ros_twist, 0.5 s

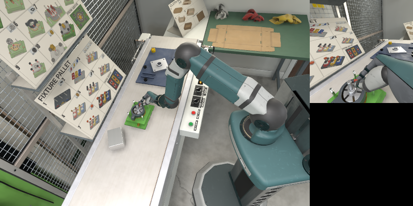R 521 -406 111, 77 -1 -64, -1 -100 0, 0, tips 16 39 125, 17 54 126, 6 45 63. Base. Camera 425 347 1077, 1 -61 -79, -98 13 -12

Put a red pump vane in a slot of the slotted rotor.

twist: {linear: {x: 0.000, y: 0.001, z: -0.025}, angular: {x: 0.00, y: 0.00, z: 0.00}}
gripper: {position: 0.000}
thumb: {thumb_x: 0.000, thumb_y: 0.000, thumb_z: 0.000}
index: {index_x: 0.000, index_y: 0.000, index_z: 0.000}
middle: {middle_x: 0.000, middle_y: 0.000, middle_z: 0.000}
cmd_vel: {linear: {x: 0.000, y: 0.000}, angular: {z: 0.000}}
